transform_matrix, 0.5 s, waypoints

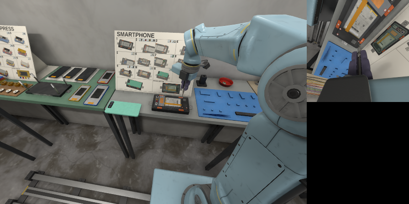R 446 110 100, -1 0 -100, 65 76 0, 7. Base. Head 8 46. Camera 20 196 426, 69 10 -72, 14 -99 0
matrix: -0.759 0.651 -0.006 0.446 0.651 0.759 0.004 0.110 0.007 -0.001 -1.000 0.100; gripper: 0.007
base: 0.000 0.000 0.000
head: 0.141 0.802

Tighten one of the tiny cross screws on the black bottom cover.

matrix: -0.752 0.659 -0.007 0.446 0.659 0.752 -0.005 0.110 0.002 -0.009 -1.000 0.102; gripper: 0.000
